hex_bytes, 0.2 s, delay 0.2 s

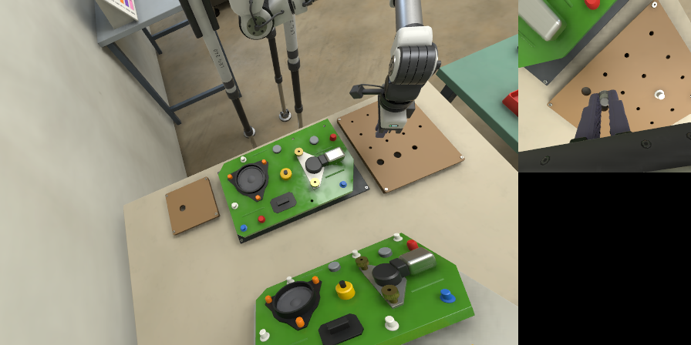R 214 605 364, -1 100 0, 16 0 99, 12. Base. Camera 705, -18 90 40, 98 20 0

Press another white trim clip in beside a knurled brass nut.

98462F7BC800800800FFF800800800
